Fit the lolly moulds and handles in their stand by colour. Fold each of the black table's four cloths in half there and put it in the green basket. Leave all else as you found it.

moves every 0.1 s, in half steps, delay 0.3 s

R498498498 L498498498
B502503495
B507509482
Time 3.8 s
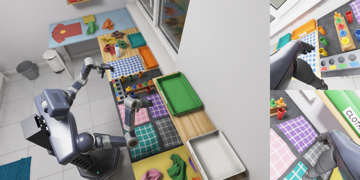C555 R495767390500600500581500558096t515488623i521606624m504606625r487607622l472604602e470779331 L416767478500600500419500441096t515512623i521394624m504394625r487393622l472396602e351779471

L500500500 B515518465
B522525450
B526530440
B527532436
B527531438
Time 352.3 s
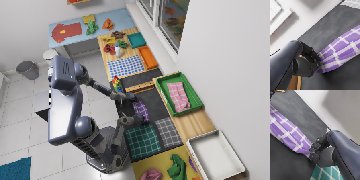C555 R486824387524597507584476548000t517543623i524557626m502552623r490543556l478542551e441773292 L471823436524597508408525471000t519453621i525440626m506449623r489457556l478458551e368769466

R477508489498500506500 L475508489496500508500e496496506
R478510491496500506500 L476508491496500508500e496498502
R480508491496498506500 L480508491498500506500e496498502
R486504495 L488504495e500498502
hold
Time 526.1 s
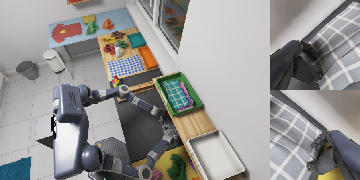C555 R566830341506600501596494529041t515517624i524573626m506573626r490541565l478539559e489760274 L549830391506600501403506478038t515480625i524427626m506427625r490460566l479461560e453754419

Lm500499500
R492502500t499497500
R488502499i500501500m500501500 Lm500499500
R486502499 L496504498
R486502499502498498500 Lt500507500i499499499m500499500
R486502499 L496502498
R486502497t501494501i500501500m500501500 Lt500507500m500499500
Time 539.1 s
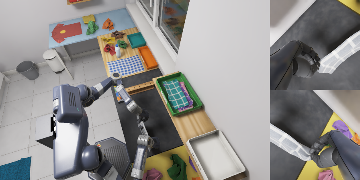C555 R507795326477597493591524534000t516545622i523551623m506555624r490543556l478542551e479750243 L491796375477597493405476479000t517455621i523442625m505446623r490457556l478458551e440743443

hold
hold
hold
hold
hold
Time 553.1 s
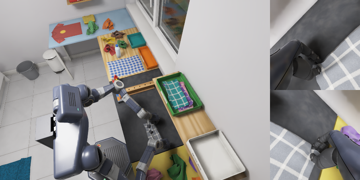C555 R533831334495600498594505534000t516542622i523557625m506556623r490541557l478541552e478765254 L519831383496600499402496479007t514467624i524449626m507440625r490460566l478461560e441758433

Li497510496r500500497l501500497
Rr500501500 Lm500503499
Lr500500497l500500498
Lt502485495i497511496m500504499l500500498
R496498500 L494502500r500499497l500500498
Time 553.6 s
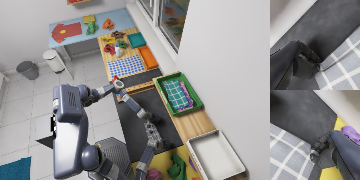C555 R533831334495600498594505534000t516542622i523557625m506556623r490542556l478542551e478765254 L518831383496600499402495479000t515461623i525449625m506446622r490460562l479461556e441758433

R494490498 L492494498l500499498
R494482498500500498500 L492486498500500500500t502484494i496512495m500505498r500499498
R494478498m500494498 L492480498502500498500t502484494l500499499e502488506
R494478498500500498500 L492478498r499499499l500499499
R494476498 L492476498500500498500
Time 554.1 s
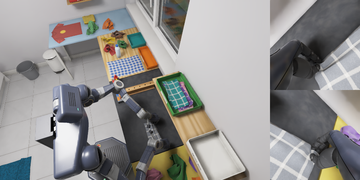C555 R532830334495600498594506534000t516542622i523557625m506556623r490543556l478542551e478765254 L518831383495600498402495479000t515460623i525450626m506447623r490460558l479460553e441758434

R492472496502500498500i499491497m499493497 L490474498500500498500t502483494r500499499l500499499
R486468497502500496500 L486470499500500496500r500499499
R484464497t501514495e499488486 L484466497r500498499
R482464495500500496500e501484486 L482462495502500496500m499506498
R482464495502498496500 L482462495
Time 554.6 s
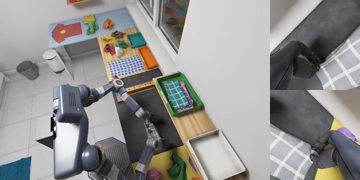C555 R531823333497600499594503534000t516541622i523557625m506555624r490543556l478542551e477763251 L516824382497600499402497479000t515460623i525450626m506447623r490458556l478459551e440755437

R482464495i498490497 L480464495502500496500e498484510
R482462495502500498500 L480464495t502483493i495513495m500506497
R482460495500500496500t501515494i498490496m500493497 L482462497502500496500
R482458495500500496500 L482460495
R482456497502498496500 L482456495502500496500
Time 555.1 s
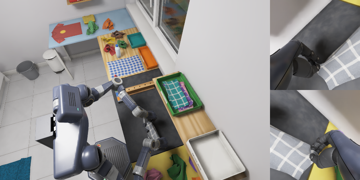C555 R527815332500600500594500535000t517541623i524557625m505555624r490543556l478542551e476760247 L512815381501600500402501479000t515460623i525449626m505447624r490457556l478458551e439752439

R484454497502498496500e504482490 L484452497502500496500e502480510
R486450497500500496500e508478492 L486450499502500496500e505476512
R486448497500500496500e508480494 L486450499e502476508
R486448499502500496500e506480494 L486448497500500496500e504478506
R488450499502500496500 L488450499502500496500
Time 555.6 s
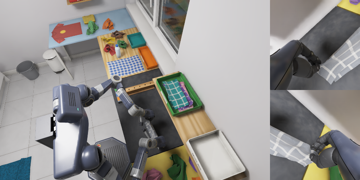C555 R523803331504600501593496536000t517541623i523557625m506555624r490543556l478542551e475757244 L507804380505600501402505479000t514460623i523449626m506447623r490457556l478458551e438748442

R488456499 L490456498
R492468498500498498500 L490468498500500498500
R496484500
L498496500
hold
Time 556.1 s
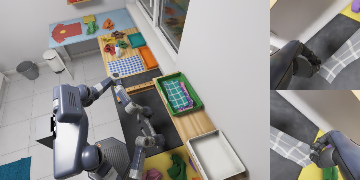C555 R520790330508600502593492536000t517541623i523557625m506555624r490543556l478542551e477752242 L505790380508600502403508479000t514460623i523449626m506447623r490457556l478458551e439743444

hold
hold
hold
hold
hold
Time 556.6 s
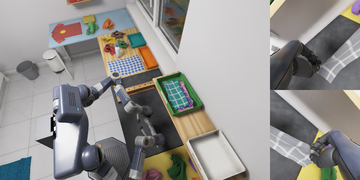C555 R520788330508600502593492536000t517541623i523557625m506555624r490543556l478542551e477751242 L504788379509600502403509479000t514460623i523449626m506447623r490457556l478458551e439742444

hold
hold
hold
hold
hold
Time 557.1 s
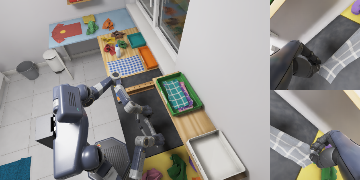C555 R520788330508600502593492536000t517541623i523557625m506555624r490543556l478542551e477751242 L504788379509600502403509479000t514460623i523449626m506447623r490457556l478458551e439742444

hold
hold
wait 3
R494484506 L494484506
R491468512500500498500 L491468512
R487452519e525476517 L489452521502500498500e491474516
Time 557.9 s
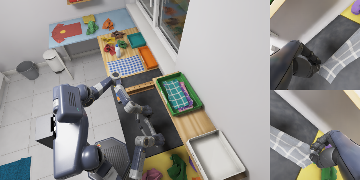C555 R520788330508600502593492536000t517541623i523557625m506555624r490543556l478542551e477751242 L504788379509600502403509479000t514460623i523449626m506447623r490457556l478458551e439742444

R485440525502500498500e533468524 L485440525e483466521
R485430529502500498500e536464530 L483430529500500498500e479464523
R483426531500500498500e538460536 L483426531500500498500e477464523
R482424531500500496500e538456540 L483426531502500498500e477464521
R483424531e534456542 L483426531502500496500e479464519
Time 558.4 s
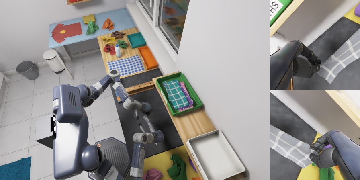C555 R518778334509600503593490536000t517541623i523557625m506555624r490543556l478542551e482747246 L502779383510600503403510479000t514460623i523449626m506447623r490457556l478458551e436737447

R483424531500498498500e530454543 L483424531e477466519
R485424531502498498500e526452541 L485422531502500498500e479466517
R489424531502500498500 L489424531502500498500e481468513
R493424530500500496500 L493424530500500498500
R497422530500500496500 L497422530500500496500
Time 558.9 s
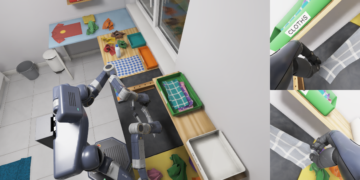C555 R513756344512599504592487537000t517541623i523557625m506555624r490543556l478542551e493732259 L498756393512599504403513479000t514460623i523449626m506447623r490457556l478458551e429725454

R499424530502500496500 L499424530502500496500e484464505
R501422530 L501424530e486464505
R503422528502500496500 L503422528502500496500e492470500
R505422530502500496500 L505422530e492470500
R507426530502500496500 L507424530502500496500e502478496
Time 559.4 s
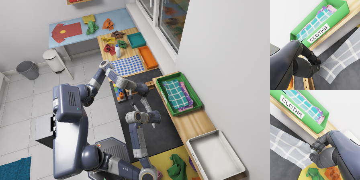C555 R513735352515599505592484537000t517541623i523557625m506555624r490543556l478542551e498718271 L498736402515599505404516479000t514460623i523449626m506447623r490457556l478458551e424716456

R509426530502500496500 L509424530502500496500e514488491
R513428529502500496500 L513428529502500496500e523498489
R523436529i498489496 L522436531e523492487
R534446530502500496500 L534446530e525488485
R544458530 L543458528e527488483
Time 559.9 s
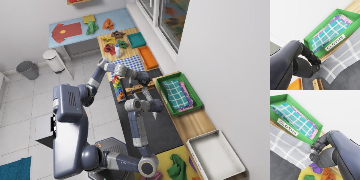C555 R515716360518598505591481536000t517542623i523557625m506555624r490543556l478542551e497707280 L500717409518598505404519479000t514460623i523449626m506447623r490457556l478458551e424711455

R549468526 L549470528
R553478523500500500500 L551478526
R553482523 L551482524
R551488522500500502500 L551486522500500500500
R551492520500500504500e493490530 L551492520498500504500
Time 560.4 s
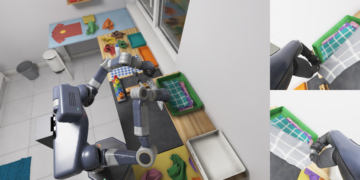C555 R525703369520598506591480536000t517541623i523557626m506555624r490543556l478542551e495699289 L510703418519598506404520479000t514460623i523449626m506447623r490457556l478458551e431708450

R551496518498500506500 L551496516498500506500
R549500514498500506500 L549500514498500506500
R549504512498500506500 L547502514498500506500
R545506512498500506500 L545504512498500508500
R532514508498500506500 L532514508498500508500
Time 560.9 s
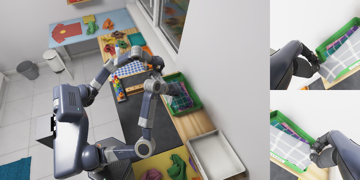C555 R540700375515599504592484537000t517541623i523557626m506555624r490543556l478542551e494696298 L525701424515599504403516479000t514460623i523449626m506447623r490457556l478458551e438705444

R518524503498500508500 L518524503498498506500
R508528502498500506500 L508526502498498506500
R502524500498500504500 L502524500498500504500e506504498
R498512498 L498514498
L496504498500500500500
